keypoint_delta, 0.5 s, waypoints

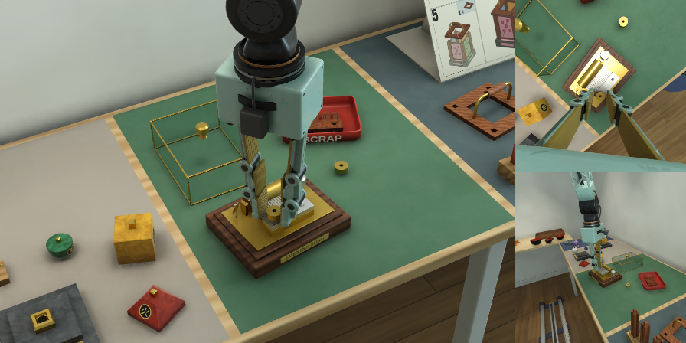R -5 776 820, 0 100 0, 91 0 -41, 32. Camera 862, -2 66 75, 100 4 0

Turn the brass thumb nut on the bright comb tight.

R500500500495500456505500543
